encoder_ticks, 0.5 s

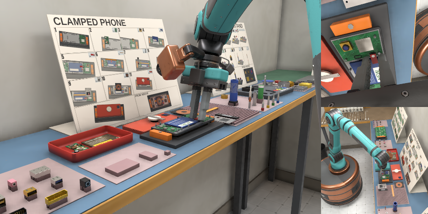R joints 60 17 91 10 82 -140, 455 -601 42, 6 24 -97, -98 21 -1, 15. Camera 179 99 248, 47 -85 -24, -88 -48 -1
2729,2245,3086,2163,2980,450,15

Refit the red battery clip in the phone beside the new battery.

2697,2207,3123,2068,2879,503,15
